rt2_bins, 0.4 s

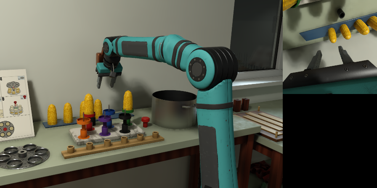R 818 43 183, 49 -3 -87, 6 100 0, 56. Camera -492 639 505, 83 -50 -24, -51 -86 3

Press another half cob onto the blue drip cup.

0 153 136 92 128 128 128 126
